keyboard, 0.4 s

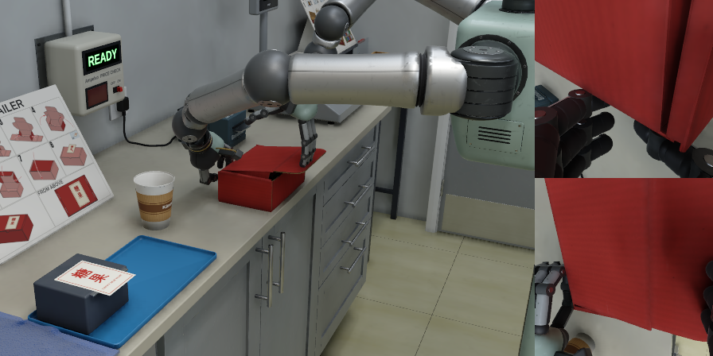R 44 549 1584, -35 92 15, 85 38 -37, 126, tips 0 -94 133, 23 74 146, 0 75 146, -23 75 146. L -111 637 1624, 21 71 67, -33 70 -63, 16, tips 0 18 144, 23 -16 147, 0 -16 147, -23 -16 146. Base. Camera 1598, 1 37 93, 100 -2 0

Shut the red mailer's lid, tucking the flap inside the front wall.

R> d4 f54 s1 l1 middle 0 -2 1 ring 0 -3 1 L> x1
